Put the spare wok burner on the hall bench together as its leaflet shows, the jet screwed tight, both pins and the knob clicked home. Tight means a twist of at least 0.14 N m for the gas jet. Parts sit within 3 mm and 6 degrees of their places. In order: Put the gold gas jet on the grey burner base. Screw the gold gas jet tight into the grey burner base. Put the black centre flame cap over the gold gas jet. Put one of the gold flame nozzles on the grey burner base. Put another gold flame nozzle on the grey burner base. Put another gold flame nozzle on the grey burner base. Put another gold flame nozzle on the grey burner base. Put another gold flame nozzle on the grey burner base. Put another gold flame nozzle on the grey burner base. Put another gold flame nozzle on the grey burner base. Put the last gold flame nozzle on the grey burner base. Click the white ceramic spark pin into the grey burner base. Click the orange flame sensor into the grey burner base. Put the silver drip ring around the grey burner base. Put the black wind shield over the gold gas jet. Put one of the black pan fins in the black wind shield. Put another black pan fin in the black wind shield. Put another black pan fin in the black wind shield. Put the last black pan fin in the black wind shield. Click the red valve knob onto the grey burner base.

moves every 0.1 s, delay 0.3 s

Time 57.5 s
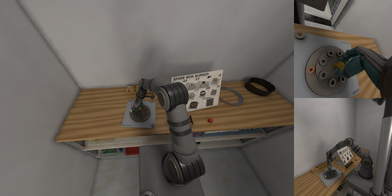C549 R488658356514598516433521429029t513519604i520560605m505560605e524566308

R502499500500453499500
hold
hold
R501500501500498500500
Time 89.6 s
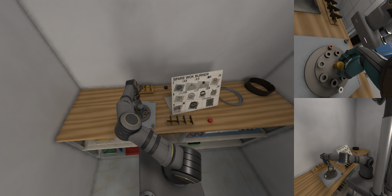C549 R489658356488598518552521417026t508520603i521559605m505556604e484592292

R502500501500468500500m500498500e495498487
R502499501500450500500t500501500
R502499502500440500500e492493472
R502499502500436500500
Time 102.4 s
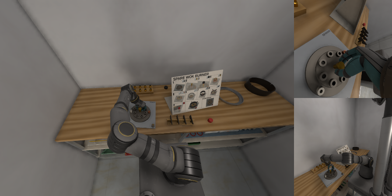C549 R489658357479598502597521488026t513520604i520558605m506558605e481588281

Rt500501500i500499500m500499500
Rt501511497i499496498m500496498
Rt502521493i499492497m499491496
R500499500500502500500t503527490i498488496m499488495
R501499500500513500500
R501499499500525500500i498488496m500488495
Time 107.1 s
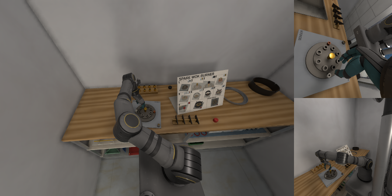C549 R489645356485598515568521430030t512518604i520560605m506561605e484587289

B501535500
B500520500
B503509500
B510507500
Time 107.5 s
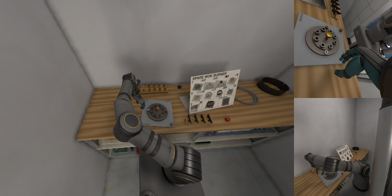C549 R489645357485598515568521430030t512518604i520560605m506561605e485586289

B516510500
B515510500
hold
hold
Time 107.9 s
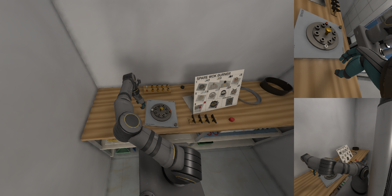C549 R489645357485598515568521430030t512518604i520560605m506561605e484586289

hold
hold
R500500501
hold
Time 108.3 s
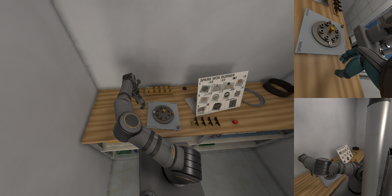C549 R489645356485598515568521430030t512518604i520560605m506561605e485586289

hold
R515500510500498499500t501495500i500505500m500505500
R530500520501496497500t501492500i500508500m500508500
R548500531501493495500
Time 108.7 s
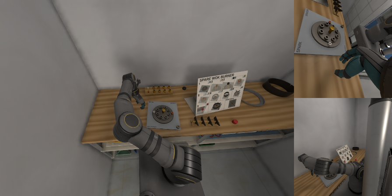C549 R489645357485598515568521430030t512518604i520560605m506561605e485587289

R557499538502490494500
R563499541502487493500
R565499543503486492500
R566500543504485491500e515512528
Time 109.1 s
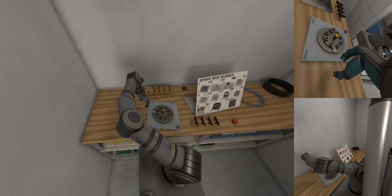C549 R498645363488598515572519433044t513511604i520567605m506568605e486587292

R566500543505483490500e514513525
R566500543506482490500
R566499543507481490500
R566499543508481489500
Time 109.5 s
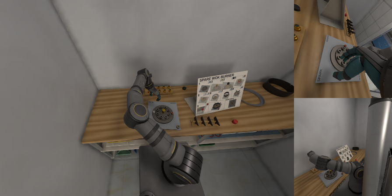C549 R519645377494598516583514446046t513510604i520568605m506568605e491589302

R566500543508481489500
R566500542509481490500
R566500542509481491500
R566500542510481491500
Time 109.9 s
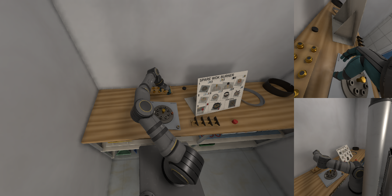C549 R540645391500597523593508465046t513510604i520568605m506568605e497593310

R567500542510481492500e531508522
R566500543510481492500
R567501542510482493500
R566507542510483494500
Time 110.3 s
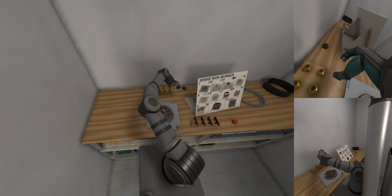C549 R561645405505595532599500486046t513510604i520568605m506568605e505595317

R563516540510484495500
R553532534509486496500
R541545526509488497500
R525550515507491498500
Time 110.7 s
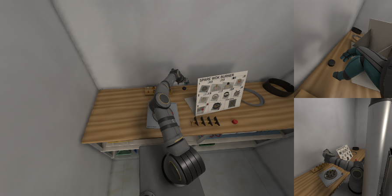C549 R582646419504591542600493505046t513510604i520568605m506568605e518598324

R513545508506493499500
R505530503
R502516501
hold
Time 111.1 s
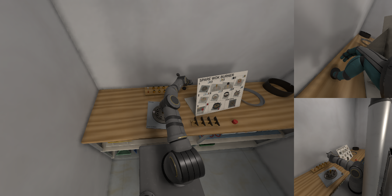C549 R595660427502587549598489517046t513510604i520568605m506568605e532607329

hold
hold
hold
hold
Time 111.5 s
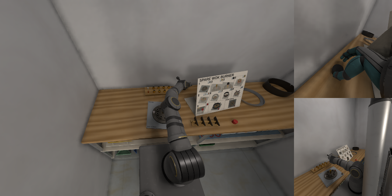C549 R596666428501586551597488519046t513510604i520568605m506568605e534610329

hold
R499500499
hold
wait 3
R501501501
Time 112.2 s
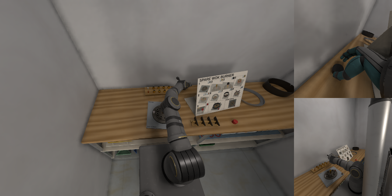C549 R595666427501586551597488519046t513510604i520568605m506568605e534610329

R501504502
R501510502
R501515501
R501514500
R501508500
hold
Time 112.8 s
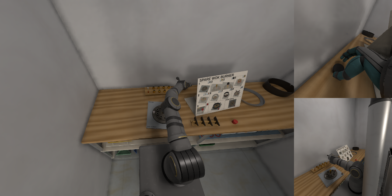C549 R595667428501586551597488519046t513510604i520568605m506568605e534611329

hold
hold
Rt499506500i500495500m500495500
hold
